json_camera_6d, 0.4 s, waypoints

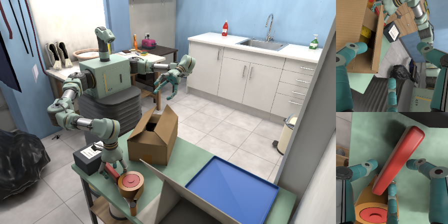R -242 272 984, -2 86 50, 75 -32 58, 60, tips 0 -38 147, 33 19 147, -32 19 146. L -41 -112 1155, -64 70 -31, -31 -61 -72, 99, tips 0 58 147, 50 -29 146, -50 -29 147. Base. Camera 1544, 1 -87 -50
{"right": {"position": [-0.242, 0.272, 0.984], "rotation": [-0.660, -0.390, 0.642, 0.751, -0.317, 0.579], "gripper": 0.060, "thumb": [0.000, -0.038, 0.147], "index": [0.033, 0.019, 0.147], "middle": [-0.032, 0.019, 0.146]}, "left": {"position": [-0.041, -0.112, 1.155], "rotation": [0.699, 0.368, -0.613, -0.312, -0.614, -0.725], "gripper": 0.099, "thumb": [0.000, 0.058, 0.147], "index": [0.050, -0.029, 0.146], "middle": [-0.050, -0.029, 0.147]}, "base": [0.000, 0.000, 0.000]}

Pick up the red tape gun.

{"right": {"position": [-0.243, 0.286, 0.991], "rotation": [-0.659, -0.389, 0.644, 0.752, -0.317, 0.578], "gripper": 0.056, "thumb": [0.000, -0.034, 0.147], "index": [0.030, 0.017, 0.147], "middle": [-0.029, 0.017, 0.146]}, "left": {"position": [-0.041, -0.111, 1.155], "rotation": [0.699, 0.369, -0.612, -0.311, -0.614, -0.726], "gripper": 0.100, "thumb": [0.000, 0.058, 0.147], "index": [0.050, -0.029, 0.146], "middle": [-0.050, -0.029, 0.147]}, "base": [0.000, 0.000, 0.000]}
